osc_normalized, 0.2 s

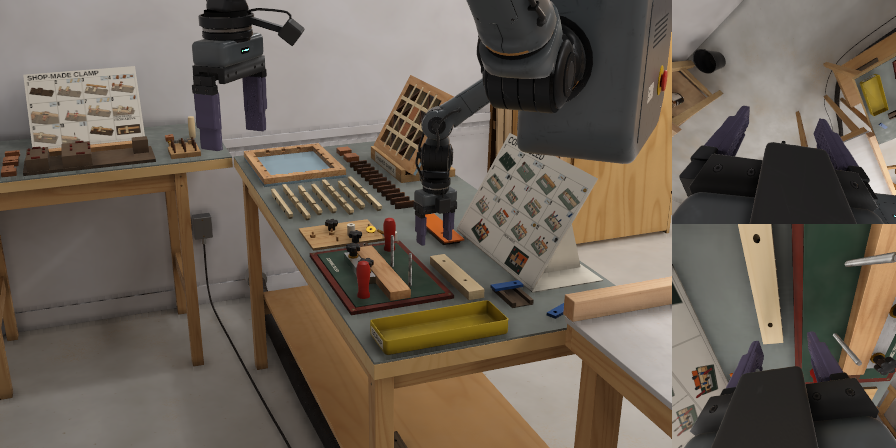R 439 -451 88, 1 -1 -100, 62 78 0, 64. L 371 466 593, 0 0 -100, 0 -100 0, 94. Base. Camera -260 1364 883, 44 -82 -36, -89 -46 -2

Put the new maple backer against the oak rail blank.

[-0.213, 0.060, -0.059, 0.006, 0.023, -0.115, -0.37, 0.000, 0.000, 0.000, 0.000, 0.000, 0.000, -1.00, 0.000, 0.000, 0.000]
